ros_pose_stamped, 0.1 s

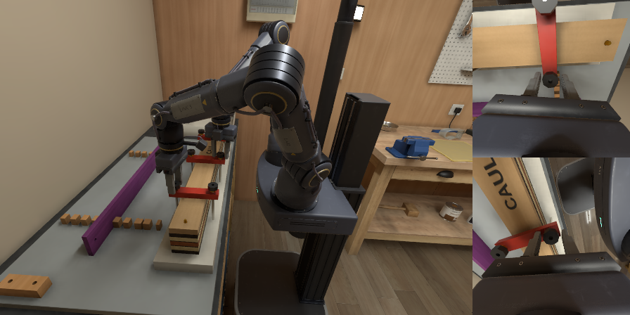R 330 1 184, 0 0 -100, -97 24 0, 41. L 446 221 185, 0 0 -100, 14 99 0, 41. Base. Camera 255 778 590, 2 -88 -47, -100 -4 4
right_pose: {position: {x: 0.3298, y: 0.0005, z: 0.1843}, orientation: {x: 0.616, y: -0.788, z: 0.001, w: 0.002}}
right_gripper: {position: 0.0414}
left_pose: {position: {x: 0.4460, y: 0.2209, z: 0.1845}, orientation: {x: 0.072, y: 0.997, z: 0.002, w: 0.002}}
left_gripper: {position: 0.0415}
base: {forward: 0.0000, left: 0.0000, turn_left: 0.000}

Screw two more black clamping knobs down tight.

right_pose: {position: {x: 0.3296, y: 0.0001, z: 0.2007}, orientation: {x: 0.755, y: -0.656, z: 0.001, w: -0.002}}
left_pose: {position: {x: 0.4466, y: 0.2212, z: 0.2006}, orientation: {x: -0.133, y: 0.991, z: 0.002, w: 0.001}}
